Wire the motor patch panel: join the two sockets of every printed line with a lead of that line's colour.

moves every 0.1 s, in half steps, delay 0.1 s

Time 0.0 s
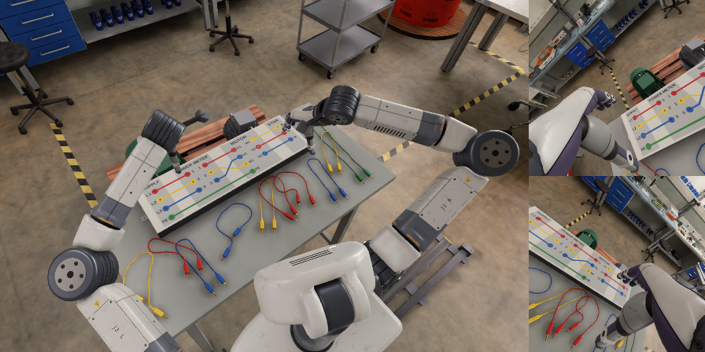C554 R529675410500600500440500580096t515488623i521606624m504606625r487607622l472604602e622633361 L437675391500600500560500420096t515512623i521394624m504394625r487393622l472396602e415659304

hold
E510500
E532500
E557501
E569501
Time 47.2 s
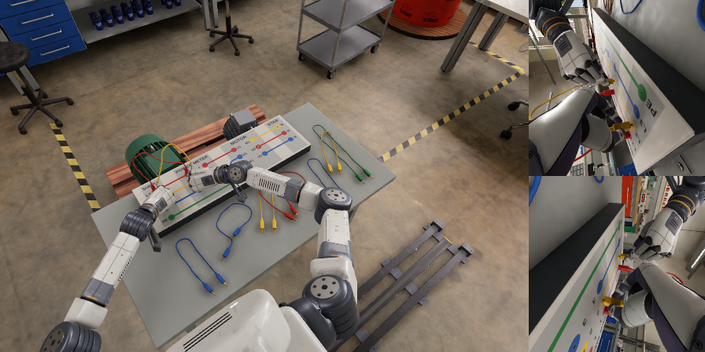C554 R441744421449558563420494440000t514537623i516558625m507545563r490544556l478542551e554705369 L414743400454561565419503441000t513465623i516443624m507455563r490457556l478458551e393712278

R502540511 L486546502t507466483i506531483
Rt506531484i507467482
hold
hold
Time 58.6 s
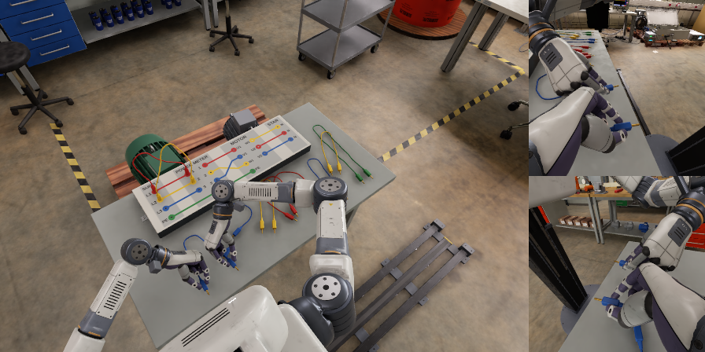C554 R478746344543577453426500432002t517534624i517558625m506545563r490543556l478542551e552697373 L459746327541577450422500437002t515467624i516443625m507456566r490460558l479460553e391725262

hold
R500498500502500501500 L500498500502500501500
R499492504505500504500 L496492505505500504500t502489497m500499499r499498499
R496482512510502507500 L494484511510500507500
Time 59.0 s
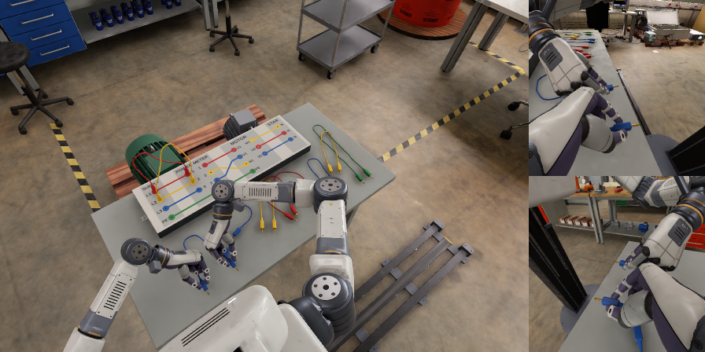C554 R478746345543577453426500432002t517534624i517558625m506545563r490543556l478542551e552697373 L459746327540577451422500437002t515467624i516443625m507456563r491459556l478459551e391725262

R493470520518502513500 L490470517518500513500
R490458527523502519500e521464506 L487458525525500516500
R489450532528502523500 L483452530530498520500
R489448532529502524500 L483450530531498523500
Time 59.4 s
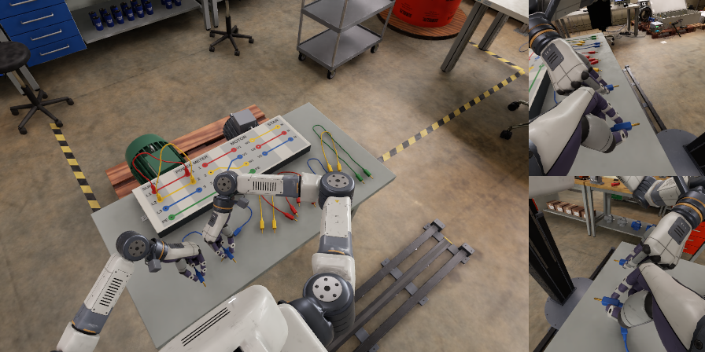C554 R476739350533587464425501434002t517534624i517558625m506545563r490543556l478542551e555692373 L456739332532587463422502437003t516467624i516443625m507455563r490457556l478458551e389721264

R488446533529502524500 L482448531531500523500
R488450533528502523500 L482450531532500521500
R487454535528502526500 L481454533532500521500
R485460536528502526500 L481462533531498523500
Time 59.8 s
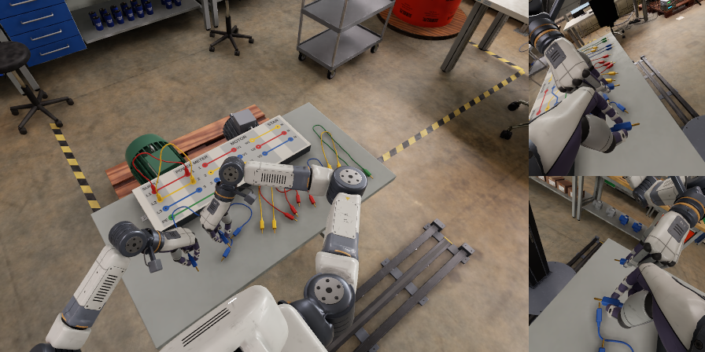C554 R473728358516598484424502435002t517534624i517558625m506545563r490543556l478542551e561686373 L451729340516598486423504437003t516467624i516443625m507455563r490457556l478458551e385713268

R485472541529502524500 L479474539531498523500
R483486547529502524500 L475486544532500521500
R480496550529502524500 L471496549532500521500
R481502553529502524500 L470502550532498521500
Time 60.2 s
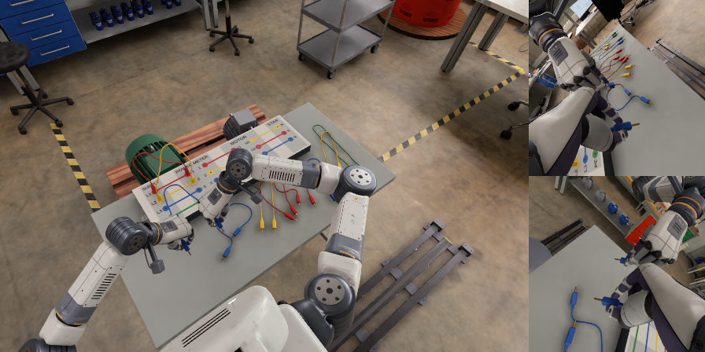C554 R468723368497600507423502436002t517534624i517558625m506545563r490543556l478542551e566683372 L446724350500600509422506438003t516467624i516443625m507455563r490457556l478458551e383708270

R479504555529502524500e520498493 L472504551531498523500
R479504554529504524500 L472504551532500524500t502487496i502512496
R479504554528504526500t502511497i501488495 L472504551533500522500t501488496i501510496
R479506552528502526500t502513496i502485494 L470504550532500521500t501487496i502512496
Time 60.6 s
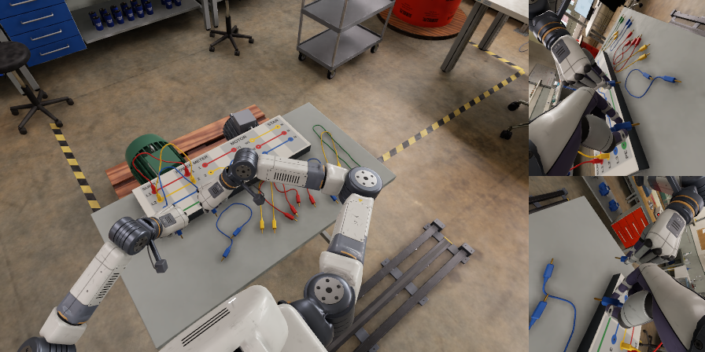C554 R464724379482595526421501438002t517534624i517558625m506545563r490543556l478542551e569683371 L440724360485594529422507438003t516467624i516443625m507455563r490457556l478458551e383708270

R479504555531502525500t502511497i502488496 L470504550532498521500
R479504555531502525500i502489496 L470506550532498521500t501489497i502511497
R478506553529502524500t500512496 L470508550531500523500t501486496i502514495
R475510554528502523500t500514496i502486495 L469510552531500523500t502484494i503516493
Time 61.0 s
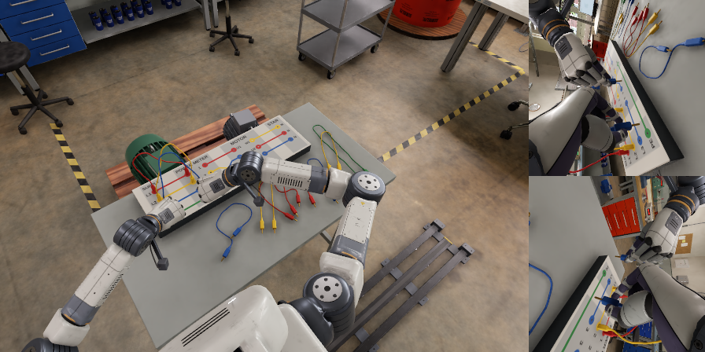C554 R458724394463580548420500440002t519534624i516557625m506545563r490543556l478542551e572686369 L431725374469579552421509440002t516466624i516443626m507455563r490457556l478458551e384710269

R472522554524502521500t500511497i502489496 L468520553527500517500t502482493i503519492
R469534555520502517500e483524502 L467534555522498514500t502479492i503521491
R467544551515502514500t500514495i502486494e474524505 L466544552516498512500t502477491i503523489
R469548542511502508500t500512496i501488495 L472548544511500508500t503476490i504524488
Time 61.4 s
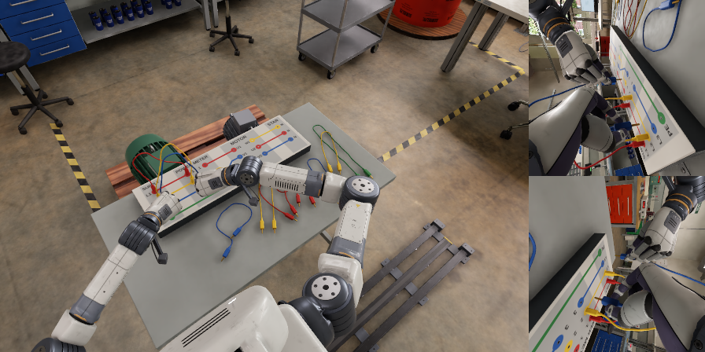C554 R452728404455566560420498441002t518534624i517557625m506545563r490543556l478542551e570691369 L425729385460565564420509441002t516466624i517443626m507455563r490457556l478458551e387713270

R479542529506500505500t500514495i502486495 L480542530
R488530516t500511496i502489496 L490530517503500502500
R495514506t500510497i502490497 L497514508t502483494i503517493
R499504502 Lt502490497i502511496
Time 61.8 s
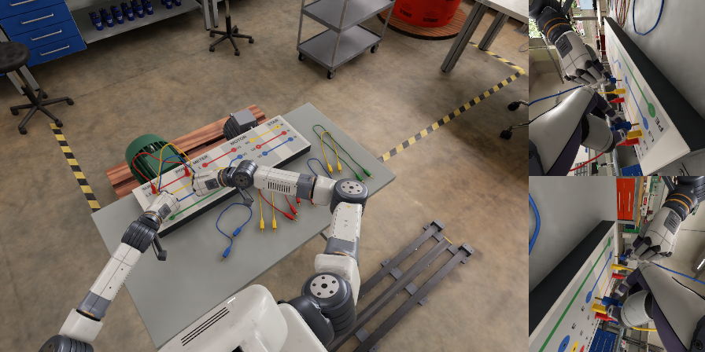C554 R447737412452561563420498441002t518534624i516557625m506545563r490543556l478542551e565696370 L420738392457560568420509441001t516465624i516443625m507455563r490457556l478458551e390716271

hold
Ri501489496 Lt501490497r500499500
hold
hold
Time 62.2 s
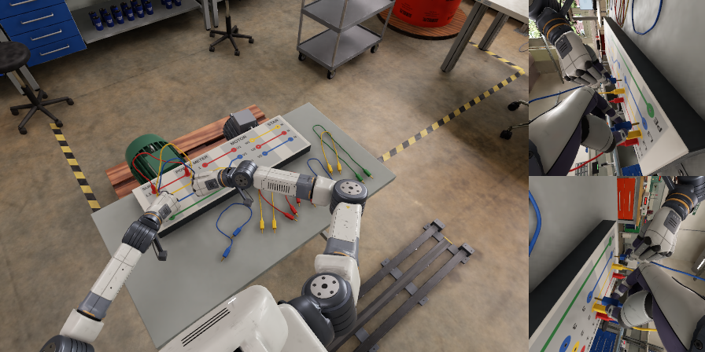C554 R447737412452561563420498441002t518534624i516557625m506545562r490543556l478542551e564696370 L420738392457560568420509441002t517466624i516443625m507455563r490457556l478458551e390716271

hold
R500502500501500498500 L500502500497500500500
R499504502502500494500 L498504499496500502500
R497508500500500493500 L498506499495500504500
R497510500500500493500 L498508499493500502500
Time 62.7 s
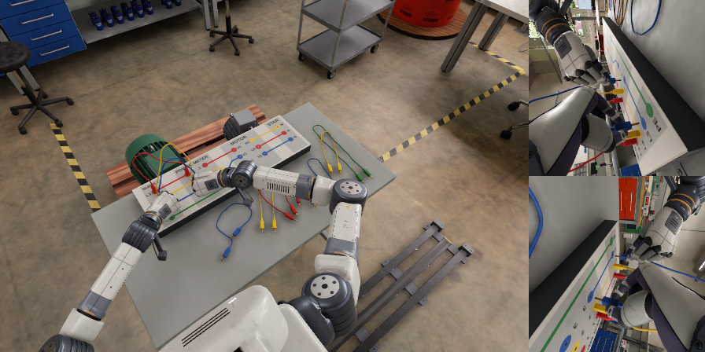C554 R447738412453561564420500441002t518534624i516557625m506545562r490543556l478542551e564696370 L420738392457561567420507441002t517466624i516443625m507455563r490457556l478458551e390716272

R500510500 L500508500
R500510500 L502510501
R500512500 L500512500
R500510500 L500510500
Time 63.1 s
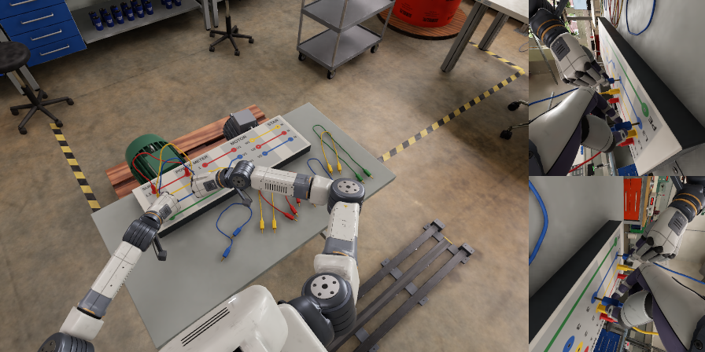C554 R446740412455563564420503441002t518534624i516557625m506545562r490543556l478542551e562696370 L420740392456562565419505441002t517466624i516443625m507455563r490457556l478458551e390715272

hold
hold
hold
hold
